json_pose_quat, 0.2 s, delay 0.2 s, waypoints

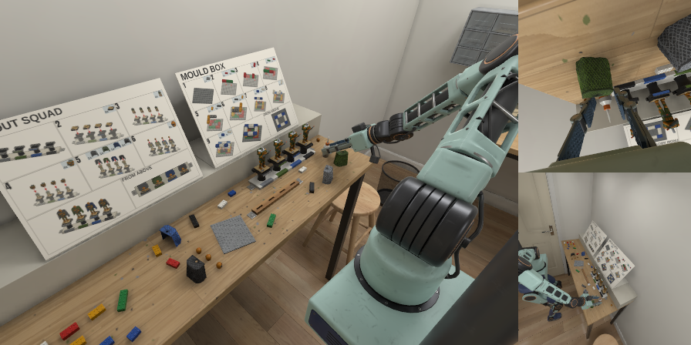R 487 -414 47, 77 8 -63, -9 100 1, 42. Base. Camera -35 394 635, 60 -51 -61, -64 -77 1
{"arm": {"position": [0.487, -0.414, 0.047], "rotation": [0.429, -0.041, 0.902, 0.024], "gripper": 0.042}, "base": [0.000, 0.000, 0.000]}

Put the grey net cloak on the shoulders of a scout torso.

{"arm": {"position": [0.436, -0.404, 0.101], "rotation": [0.373, -0.069, 0.925, 0.013], "gripper": 0.062}}
